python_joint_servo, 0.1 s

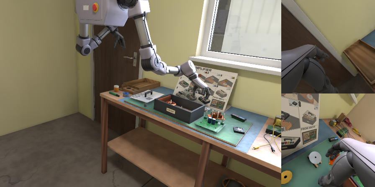R joints 5 14 75 -23 -69 79, 448 -482 108, 0 -1 -100, 30 -95 1, 58, tips 15 11 125, 24 83 125, 5 84 126, -11 40 66, -27 37 60. L joints 3 19 133 15 -97 13, 439 320 353, 0 0 -100, -100 0 0, 96, tips 15 12 123, 26 -105 124, 5 -106 125, -16 -106 122, -40 -102 103. Torso joints 656. Base. Camera -776 -977 536, 73 61 -32, 66 -75 7
right.servo_j([0.092, 0.249, 1.300, -0.398, -1.212, 1.373])
right.gripper.move(0.058)
right.move_thumb(0.015, 0.011, 0.125)
right.move_index(0.024, 0.083, 0.125)
right.move_middle(0.005, 0.084, 0.126)
right.move_ring(-0.011, 0.040, 0.066)
right.move_little(-0.027, 0.037, 0.060)
left.servo_j([0.048, 0.327, 2.314, 0.269, -1.688, 0.221])
left.gripper.move(0.096)
left.move_thumb(0.015, 0.012, 0.123)
left.move_index(0.026, -0.105, 0.124)
left.move_middle(0.005, -0.106, 0.125)
left.move_ring(-0.016, -0.106, 0.122)
left.move_little(-0.040, -0.102, 0.103)
torso.move(0.656)
base.move(0.000, 0.000, 0.000)

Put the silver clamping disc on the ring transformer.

right.servo_j([0.207, 0.220, 1.097, -0.466, -1.263, 1.595])
right.gripper.move(0.066)
right.move_thumb(0.015, 0.006, 0.125)
right.move_index(0.024, 0.088, 0.126)
right.move_middle(0.005, 0.088, 0.126)
right.move_ring(-0.012, 0.040, 0.066)
left.servo_j([0.047, 0.328, 2.314, 0.271, -1.688, 0.222])
